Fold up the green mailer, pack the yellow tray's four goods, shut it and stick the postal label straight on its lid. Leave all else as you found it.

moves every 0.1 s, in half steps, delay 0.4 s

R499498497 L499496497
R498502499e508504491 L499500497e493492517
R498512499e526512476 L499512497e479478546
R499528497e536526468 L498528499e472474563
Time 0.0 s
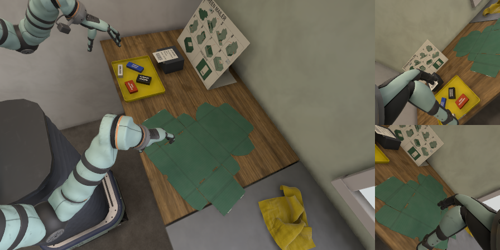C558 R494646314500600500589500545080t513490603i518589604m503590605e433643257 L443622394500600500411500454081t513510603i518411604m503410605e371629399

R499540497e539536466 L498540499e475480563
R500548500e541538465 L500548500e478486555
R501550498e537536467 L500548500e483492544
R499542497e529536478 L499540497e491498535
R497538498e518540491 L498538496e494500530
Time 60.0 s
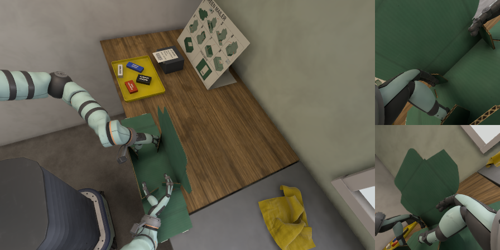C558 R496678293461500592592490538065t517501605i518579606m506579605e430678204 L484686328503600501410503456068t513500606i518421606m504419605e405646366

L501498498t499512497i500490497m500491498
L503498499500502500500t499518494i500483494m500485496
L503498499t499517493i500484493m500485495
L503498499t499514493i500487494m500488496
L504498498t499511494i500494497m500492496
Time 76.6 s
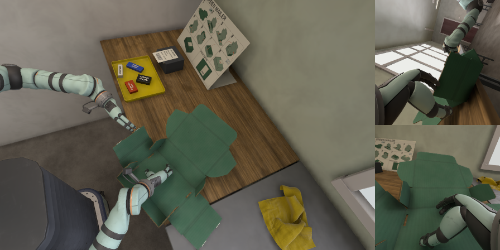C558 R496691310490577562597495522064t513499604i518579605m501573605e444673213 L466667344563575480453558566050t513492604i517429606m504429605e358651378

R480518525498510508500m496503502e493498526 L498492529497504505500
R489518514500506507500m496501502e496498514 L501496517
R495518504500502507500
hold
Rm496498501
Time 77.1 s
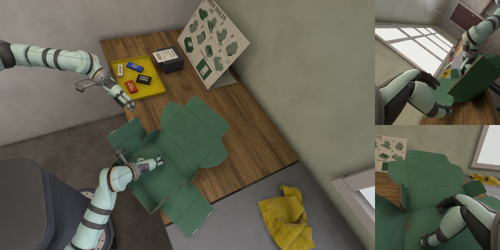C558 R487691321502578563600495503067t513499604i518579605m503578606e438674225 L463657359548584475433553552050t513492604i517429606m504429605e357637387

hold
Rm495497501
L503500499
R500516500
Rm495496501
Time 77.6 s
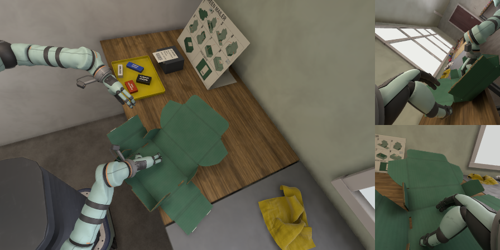C558 R487691323504577563600495501068t513499604i518579605m504581605e438674225 L463657360548584474434553553050t513492604i517429606m504429605e357637387

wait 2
R497520501499500495500m495496501e510500492
R496524500497500482500e516498486
R497522501497504489500m495496501e504498498 L501498498
R501520505498510499500t492500500
R503520511497520501500t490500500
R502520515497528501500t489501500m497497500
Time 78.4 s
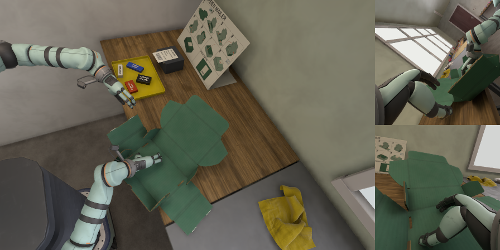C558 R486691323510577563599486501068t520499604i518579605m503580606e440674224 L464657360548584474434553553050t513492604i517429606m504429605e357637387

R505520519499532502500t488502500e478494552
R506520518497534501500t486502500e492486551
R508520514497534501500t485503500m498499500e495482551
R507520511497530501500t484504500e498482546
R505522508496520500500t483505500
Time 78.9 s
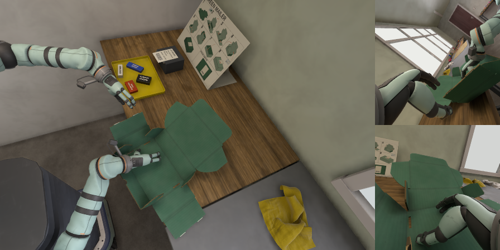C558 R487691325521577561598485485068t520498604i518579605m502578606e435673230 L463657360548584475434553553050t513492604i517429606m504429605e357637387

Rt482505500m499500501
R505522499t481506499
R505522499497502498500t481506498m499500500
Rt480506498m500501500
R505518499t479507498 L503496499t500503500i500498500m500497500
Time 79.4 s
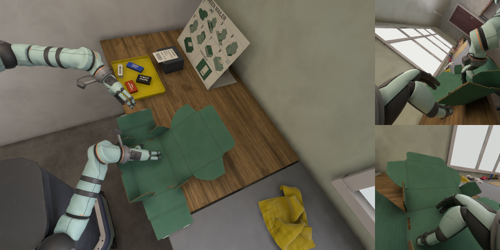C558 R488691329533577555592487463069t518497605i518579605m502578605e434670241 L463657360548584475434553553050t513492604i517429606m504429605e357637387

R508496495t479507498e518494497 L502482501t500509500i500492500m500492500
R507470492t478508498m501501500e535490493 L503466499501502503500t500512500i500488500m500488500
R508448486499496497500e545490483 L514460485507502511500t500510500
R511436478505488503500t502500501m501500500e552490468 L526460464514502520500
R519440469513476510500t513496502e555494444 L540470442516504528500
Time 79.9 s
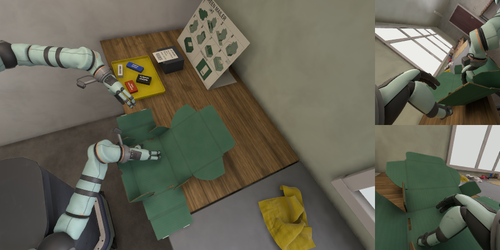C558 R488691329532577555592488463068t515498604i518579605m502579605e434670242 L463657360548584474434553553053t513493604i517428606m504427605e357637387

R527450460520466517500t515495502e549500427 L550486430520504533500
R531454456524460519500e548496417 L554506427519504530500
R533456454525460517500t505498500e555484414 L552520426516502524500
R534458453526462518500 L548528429512502519500
R537460450527464521500 L547530430510502518500
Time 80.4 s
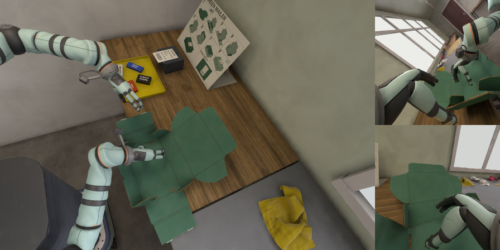C558 R492677324521575563596494474065t505502604i518579605m503579606e446668234 L471649352531593482428535559076t513505604i517417606m503417605e368624392

R543470442529468525500 L547532430508502517500
R549480434533472527500 L544538431510502515500
R556492427536480529500 L536550440509502512500
R562500421538486530500 L527564456506500509500
R565508425539490528500e500484458 L515578476
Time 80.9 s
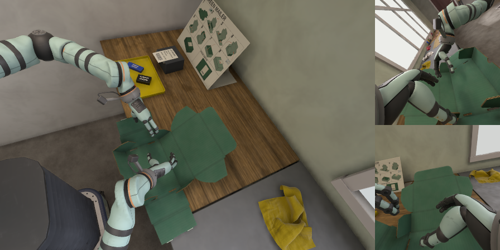C558 R500666312482558580598514511067t512499605i518579605m503579606e460663210 L484657333509599494424511564076t513505604i517417606m503417605e396621385

R563514435540492522500e484516500 L503584490500500500500
R554528461542500512500e467546543 L498586496
R544542485539508501500 L497584498
R523530497524508498500 L498560499
L497536501
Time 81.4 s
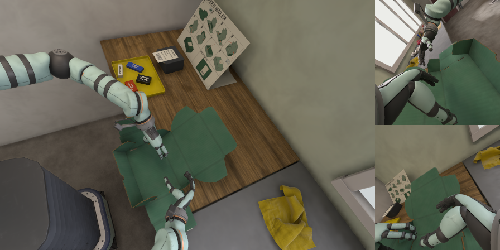C558 R516665292458520589589531535067t512499605i518579605m503579606e465654189 L492675321500600500424500565076t513505604i517417606m503417605e411627373

L497526501
L497522498
L496520500
hold
Li501500500m501498502
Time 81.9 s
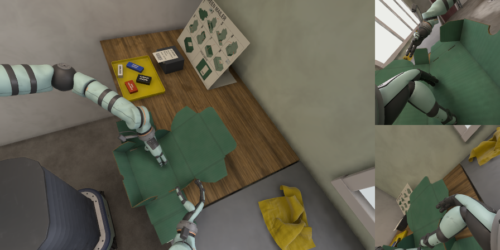C558 R525671288461498592589524538067t512499605i518579605m503579606e458663199 L493692321500600499424501565076t513505604i517417606m504417605e410637368

L496520502t501498501
Lt501498501
hold
R501502514500498500500 Lt501497500i500500499m501497502
R500506535500494500500 Lm501496502
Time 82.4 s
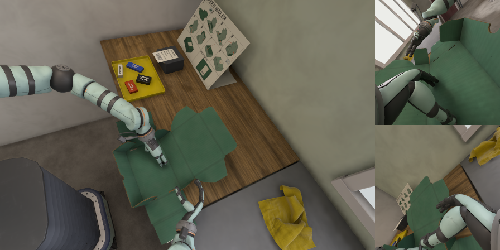C558 R524671288461498592589524538067t512499605i518579605m503579606e458663200 L493692321501600499424502565076t512506604i518417606m503418604e410638367

R489508538500494500500 Li500499499
R473512521 Li500499500
R463506503 Lt501496501m500496502
R459492487 Lm500495502
R459486480
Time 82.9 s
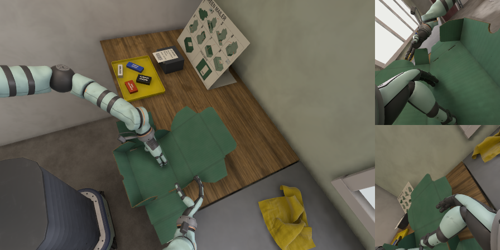C558 R523672294458498591588524541067t512499605i518579605m503579606e459663204 L493692321502600499424502565076t513506604i518417605m504418605e410638367

R457490478500498500500
R460496481501498498500 Lt501496501
R466500482
R472504485501500498500
R472504488502500497500 Lm500495501
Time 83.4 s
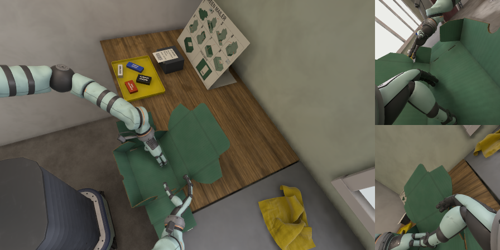C558 R512671291458499591588524541068t512499605i518579605m504580605e452667195 L493692321502600499424502565076t513505604i518416605m504417605e410639367

R473504498 Lm500494501
R476504513
R480504518 Lt502496501
R487506511m499499499
R492510502
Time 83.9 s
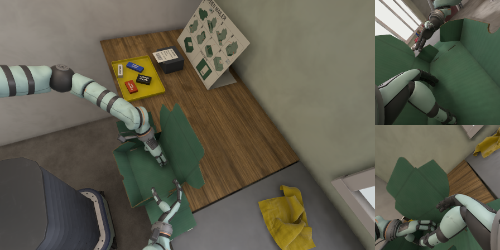C558 R503672288458499591589521541068t512499605i518579605m504580605e445669190 L493692321502600499424502565076t512505604i518416605m504417605e410639367

R495518497498500499500 Lm500494501
R498518496m498500500
R501512498 Lm500494501
Lt502496501
Rm496502500 Lm501494501
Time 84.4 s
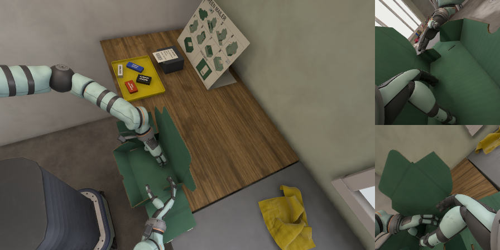C558 R499674290458500591589520541067t512499605i518579605m506577605e443671191 L493692321502600499424502565075t512505604i518416605m503417605e410639367

Rm495503501
L498510499
Rm494503500 L498490499
L498460499t502498501
Rm493503499 L498428496t501501500m500501499
Rm492504499 L488420488499492502500t499503499m500504499
Rm492505499 L478432475497480501500m500505499
